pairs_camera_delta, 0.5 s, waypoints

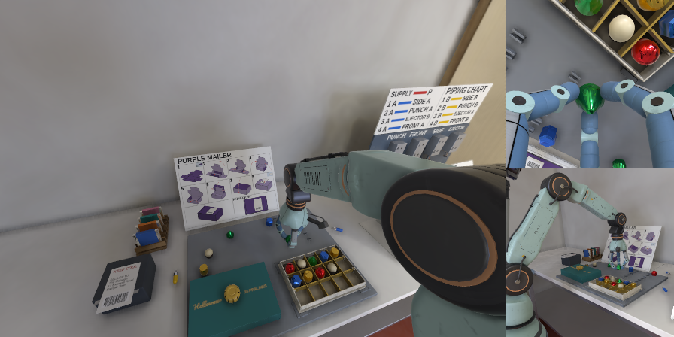R 127 237 616, 0 86 51, -89 23 -39, 24, tips 0 -20 146, 18 10 147, -17 10 146. Base. Camera 1460, 0 -86 -51

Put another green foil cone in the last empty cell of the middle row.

position x=+109 y=+20 z=-35 rotation rx=-0.2 ry=+0.1 rz=-0.2 grip=-15 thumb thumb_x=+0 thumb_y=+5 thumb_z=-2 index index_x=-7 index_y=-4 index_z=-3 middle middle_x=+7 middle_y=-4 middle_z=-3 | base forward=+0 left=+0 turn_left=+0.0
